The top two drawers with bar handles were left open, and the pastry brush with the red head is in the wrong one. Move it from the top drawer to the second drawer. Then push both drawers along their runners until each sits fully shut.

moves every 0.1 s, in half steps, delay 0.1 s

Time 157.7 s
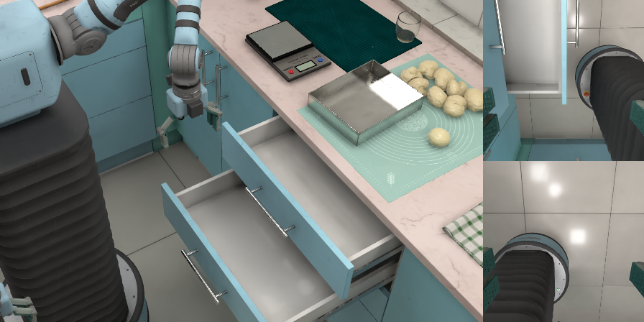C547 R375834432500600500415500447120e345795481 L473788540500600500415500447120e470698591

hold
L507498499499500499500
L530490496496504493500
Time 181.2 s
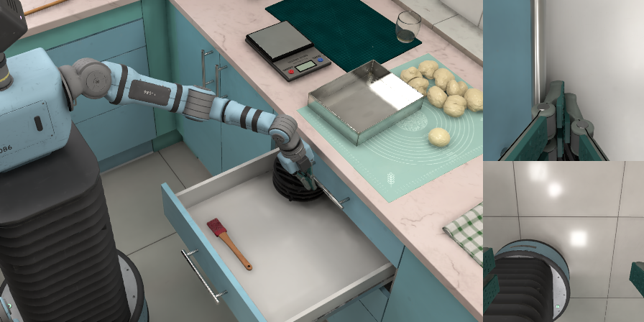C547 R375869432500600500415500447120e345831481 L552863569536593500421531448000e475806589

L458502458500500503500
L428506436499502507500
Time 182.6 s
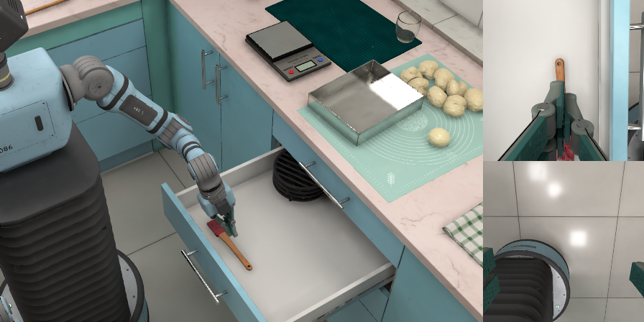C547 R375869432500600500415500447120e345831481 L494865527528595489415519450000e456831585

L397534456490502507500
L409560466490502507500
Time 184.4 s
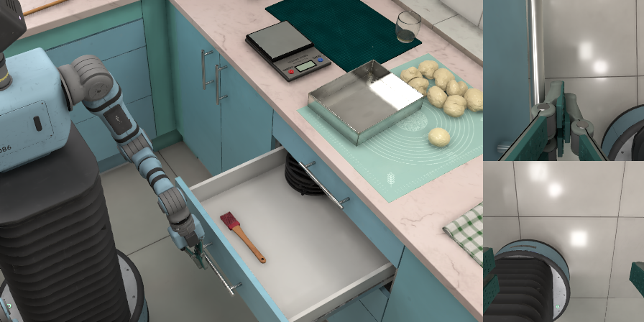C547 R374869432500600500415500447120e345831481 L478898526530594483415518450000e429844587

L599502562508500486500
L601500563508500486500
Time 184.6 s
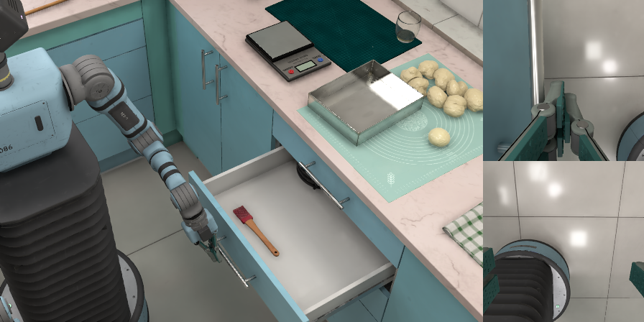C547 R375869432500600500415500447120e345831481 L488898532534593485416523451000e436841591

L599500562508500486500
L602500562507500484500
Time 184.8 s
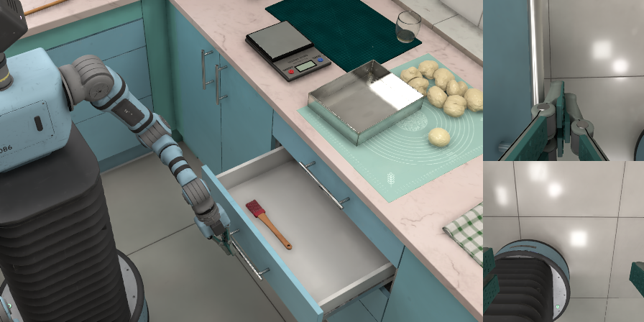C547 R375869432500600500415500447120e345831481 L498899538538592487417527451000e442838595

L602500562507500484500
L599498562508502486500
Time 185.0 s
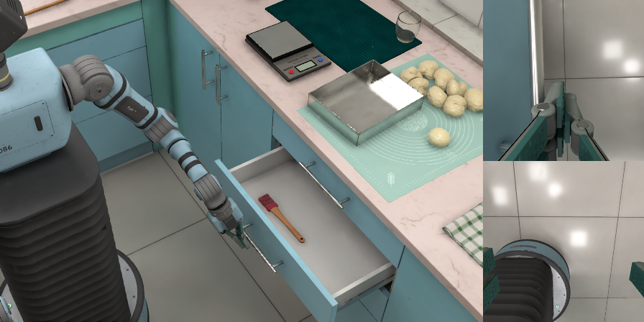C547 R375869432500600500415500447120e345831481 L508899545542590489418532452000e447835597

L599498562510502484500
L598498561508502486500
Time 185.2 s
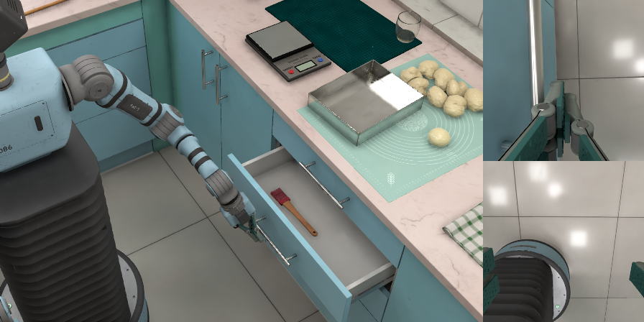C547 R375869432500600500415500447120e345831481 L517899551546589491419537454000e451832598

L598498561508502486500
L596498559510504484500
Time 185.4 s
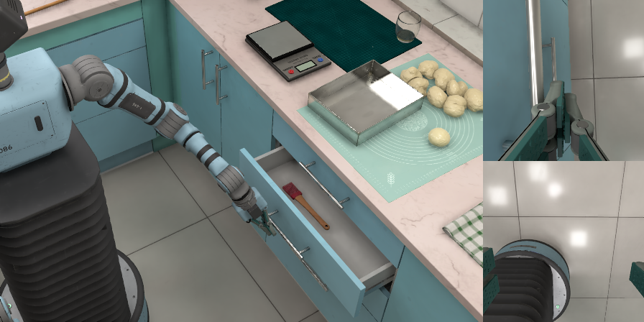C547 R375869432500600500415500447120e345831481 L527899557549587493421541455000e454829597

L593498559510504484500
L584496552508504486500
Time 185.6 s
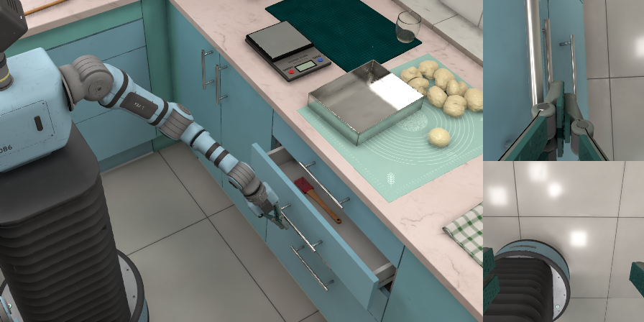C547 R375869432500600500415500447120e345831481 L537900563553585495422546458000e458827594

L574496545507504487500
L552496532506502489500
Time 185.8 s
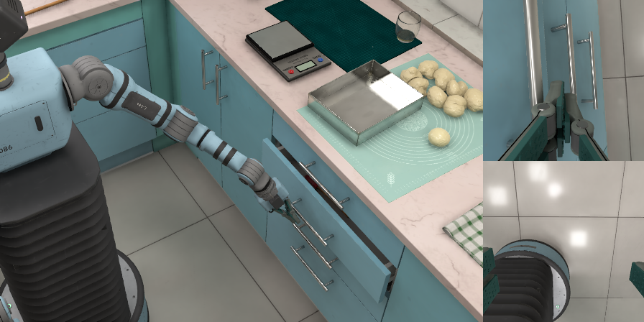C547 R375869432500600500415500447120e345831481 L545900568557582496424551460000e461825590

L534494523506502492500
L517496511504500493500
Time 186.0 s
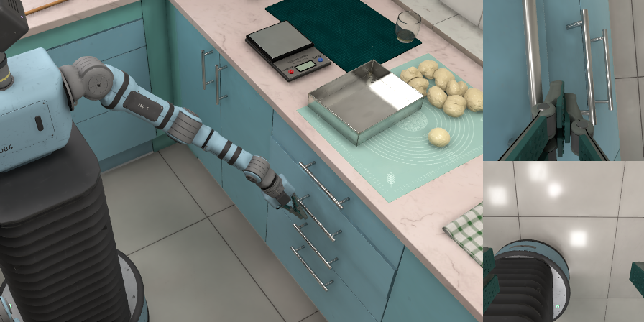C547 R375869432500600500415500447120e345831481 L550899571559580497425554462000e464823586

hold
L506498503501500499500
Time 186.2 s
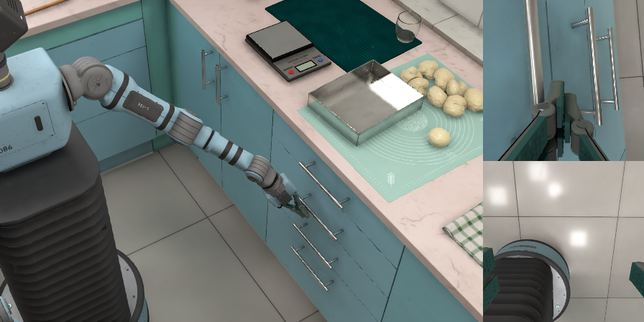C547 R375869432500600500415500447120e345831481 L550899572561579498426556462000e465823584

hold
hold
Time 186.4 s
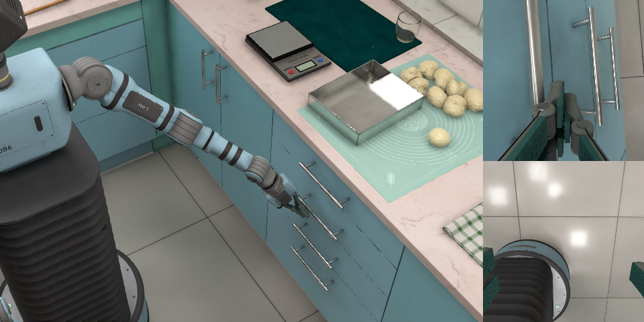C547 R375869432500600500415500447120e345831481 L550899572561580498426555462000e465823583

L496496487500502503500
L483492472499504504540
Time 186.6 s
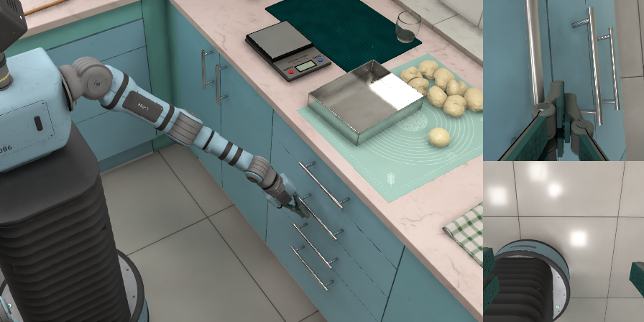C547 R375869432500600500415500447120e345831481 L550899571561580498426555462000e465823583

L463488452499504507540
L448482439499506507540
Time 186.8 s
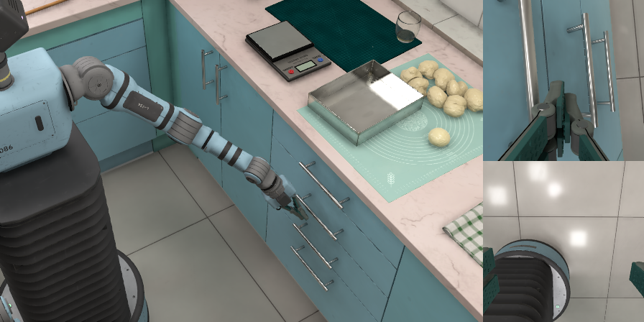C547 R375869432500600500415500447120e345831481 L549898568559581497424554463001e464823585

L433474431499506507540
L426470429497506508540
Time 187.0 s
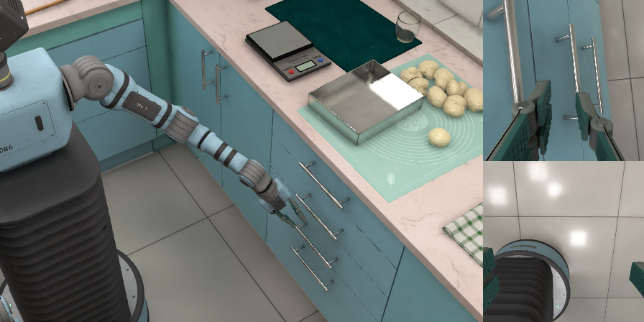C547 R375869432500600500415500447120e345831481 L543896561557582496422552464034e461825589

R500500500 L433472439496504507540
L445476451497504506540
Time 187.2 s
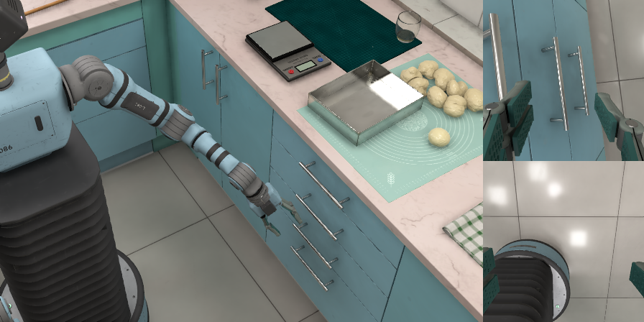C547 R375869432500600500415500447120e345831481 L535892554555583494421550465070e459827593

L466486472499502504540
L487496487499502501523
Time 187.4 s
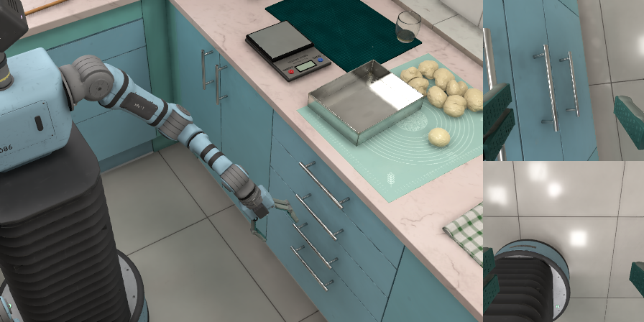C547 R375869432500600500415500447120e345831481 L530890550554584493420549466107e457828594

L497500497
hold
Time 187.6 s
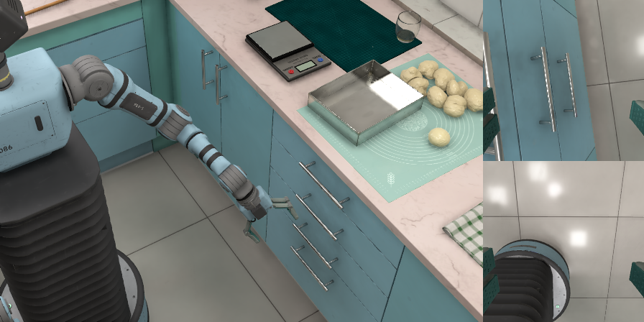C547 R375869432500600500415500447120e345831481 L530890549554584493420549466120e457828594

hold
hold
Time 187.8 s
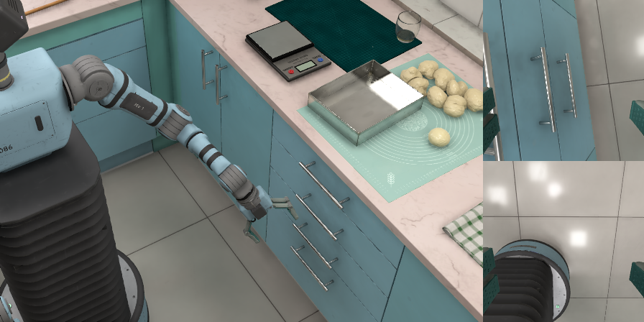C547 R375869432500600500415500447120e345831481 L530890549554584492420549466120e457828594

hold
hold
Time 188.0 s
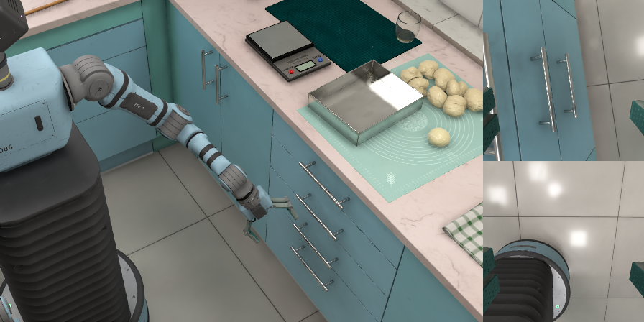C547 R375869432500600500415500447120e345831481 L530890549554584492420549466120e457828594

hold
hold
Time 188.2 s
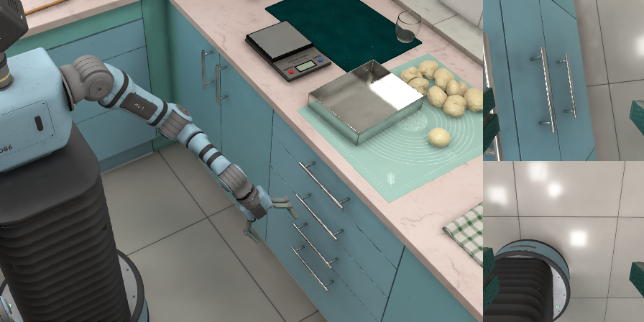C547 R375869432500600500415500447120e345831481 L530890549554584492420549466120e457828594

hold
hold
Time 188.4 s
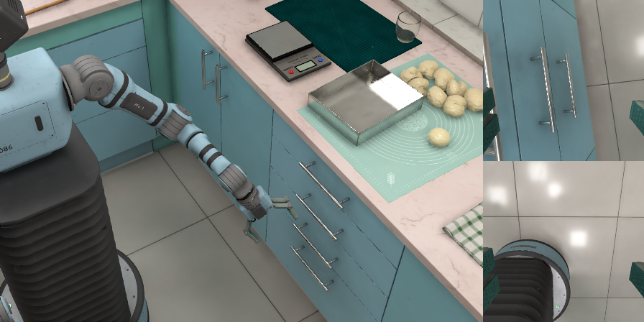C547 R375869432500600500415500447120e345831481 L530890549554584492420549466120e457828594

done
